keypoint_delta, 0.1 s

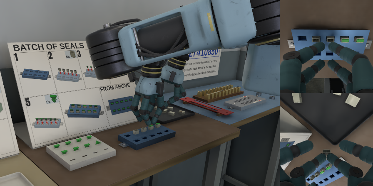R 105 321 1025, -22 97 1, 97 22 -12, 37, tips 19 -26 111, 19 27 111, -19 8 128, -19 -8 128. L 47 327 869, 0 100 0, 73 0 68, 5, tips 19 11 131, 19 -10 131, -19 -10 131, -19 10 131. Base. Camera 394, 2 27 96, 100 -8 0

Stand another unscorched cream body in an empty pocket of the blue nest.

R485493448485489518474495542t500500500i500499499m500495498r500505498 L440494448503500503496499497t500500500i500500500m500500500r500500500 B500500500
